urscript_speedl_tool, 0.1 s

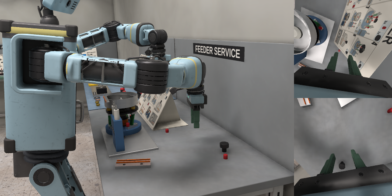R 168 375 1042, -2 100 0, -2 0 100, 50. L 48 249 1335, 0 100 0, 92 0 39, 31. Base. Camera 494, -2 24 97, 100 6 0

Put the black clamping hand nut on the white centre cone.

speedl(in_tool([-0.204, -0.052, 0.076, -0.03, -0.02, 0.22]), a=5) # right
rq_move(140) # right
speedl(in_tool([0.000, 0.000, 0.000, 0.00, 0.00, 0.00]), a=5) # left
rq_move(184) # left
set_base([0.000, 0.000, 0.00])
